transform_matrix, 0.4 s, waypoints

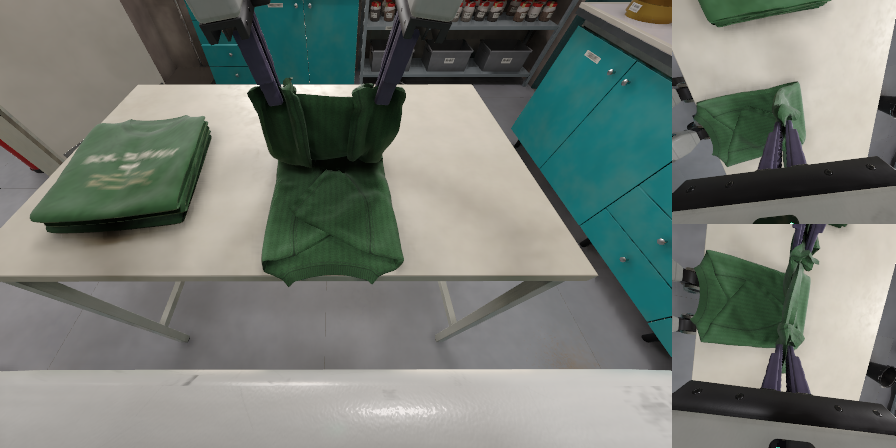R 550 -78 1021, 22 14 -97, 97 3 23, 7. L 549 102 1021, 22 -14 -97, 98 2 22, 7. Base. Head 0 55. Camera 142 0 1224, 57 0 -82, 0 -100 0
right matrix: -0.063 0.974 0.219 0.550 0.990 0.033 0.137 -0.078 0.127 0.225 -0.966 1.021; gripper: 0.007
left matrix: 0.007 0.975 0.222 0.549 0.990 0.025 -0.139 0.102 -0.141 0.220 -0.965 1.021; gripper: 0.007
base: 0.000 0.000 0.000
head: -0.001 0.958

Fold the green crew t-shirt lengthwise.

right matrix: -0.055 0.985 0.166 0.523 0.990 0.032 0.138 -0.079 0.131 0.171 -0.976 1.010
left matrix: -0.001 0.986 0.168 0.523 0.990 0.025 -0.139 0.100 -0.141 0.166 -0.976 1.009
